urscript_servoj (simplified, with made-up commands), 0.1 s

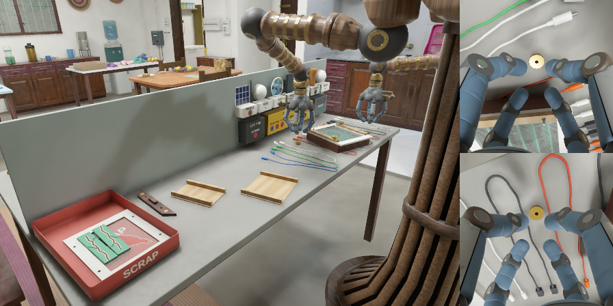R joints 66 76 -103 114 72 -84 2, 587 -329 883, 0 0 -100, 66 75 0, 35, tips 0 -27 178, 28 1 179, 0 28 179, -28 0 179. L joints 30 99 -121 106 91 -58 -66, 627 107 885, -1 0 -100, 76 65 -1, 41, tips 0 30 179, 30 0 179, 0 -30 179, -30 0 179. Torso joints 362. Base. Camera -589 1009 1397, 85 -36 -39, -40 -91 -3
right: servoj([1.1553, 1.3294, -1.7977, 1.9939, 1.2546, -1.4666, 0.0386])
right: rq_move(209)
right: set_thumb([0.000, -0.027, 0.178])
right: set_index([0.028, 0.001, 0.179])
right: set_middle([0.000, 0.028, 0.179])
right: set_ring([-0.028, 0.000, 0.179])
left: servoj([0.5229, 1.7314, -2.1115, 1.8504, 1.5922, -1.0064, -1.1599])
left: rq_move(202)
left: set_thumb([0.000, 0.030, 0.179])
left: set_index([0.030, 0.000, 0.179])
left: set_middle([0.000, -0.030, 0.179])
left: set_ring([-0.030, 0.000, 0.179])
set_torso([0.362])
set_base([0.000, 0.000, 0.0000])

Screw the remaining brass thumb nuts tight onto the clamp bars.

right: servoj([1.1500, 1.3302, -1.8382, 1.9758, 1.2410, -1.4257, -0.1887])
right: set_index([0.027, 0.000, 0.178])
right: set_middle([0.000, 0.028, 0.178])
right: set_ring([-0.027, -0.001, 0.179])
left: servoj([0.5081, 1.7048, -2.1374, 1.8356, 1.5553, -0.9909, -0.9146])
left: set_thumb([0.000, 0.029, 0.179])
left: set_middle([-0.001, -0.030, 0.178])
